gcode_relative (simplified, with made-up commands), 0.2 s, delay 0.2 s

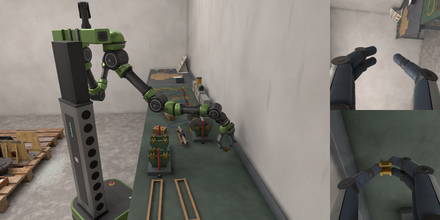R 340 -869 928, -9 -9 -99, -69 73 0, 14, tips 0 -15 144, 12 17 146, -12 16 146. L 604 461 1261, 91 42 -2, -2 -1 -100, 31, tips 0 24 145, 12 -24 146, -12 -23 146. Base. Camera -742 -1408 1600, 68 64 -35, 68 -73 -2

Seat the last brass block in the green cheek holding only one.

T1 G91 G1 X0.3 Y-0.1 Z-0.1 A0.0 B0.0 C0.0 S0.0
T2 G91 G1 X0.0 Y0.0 Z0.0 A0.0 B0.0 C0.0 S30.9
